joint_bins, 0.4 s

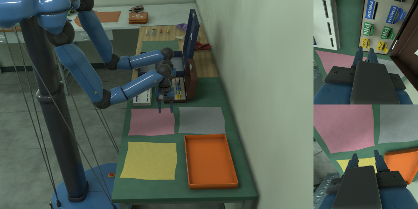R joints -18 13 98 0 -111 -72, 489 -79 141, 0 1 -100, 100 1 0, 50. L joints 1 11 92 0 -103 88, 506 227 92, 0 0 -100, 100 0 0, 20. Torso joints 805. Base. Camera 505 -1400 1070, -4 83 -56, 100 1 -5

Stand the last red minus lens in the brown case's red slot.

128 128 127 128 128 128 135 134 94 175 128 115 122 54 128 128 128 128
